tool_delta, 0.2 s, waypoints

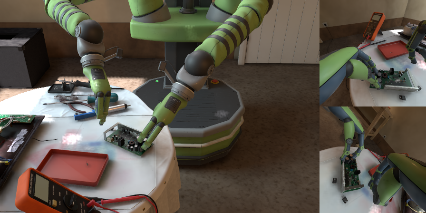R -177 531 796, -10 99 -13, 34 -9 -94, 0, tips 22 48 91, 16 42 144, 6 34 81. L -48 567 762, -48 87 14, 27 -1 96, 27, tips 15 -19 148, 24 -58 145, 7 -64 142. Camera 604, -1 52 85, 100 2 0

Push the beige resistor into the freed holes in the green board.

R502504505493502518500t500500500i499500500m501500499 L499500502500500500485t502473499i496520492m500505499
